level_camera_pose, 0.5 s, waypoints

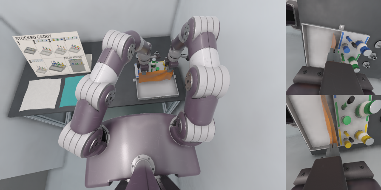R 183 715 506, 0 100 0, -10 0 99, 2. L 6 715 487, 0 100 0, -9 0 100, 2. Base. Head -6 66. Camera 854, 0 91 41, 100 0 0
R546679377500600500490500599002 L502679372500600500491500600002 B500500500 E500500

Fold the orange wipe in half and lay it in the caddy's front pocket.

R546680377500600500490500599003 L502680372500600499491501600002
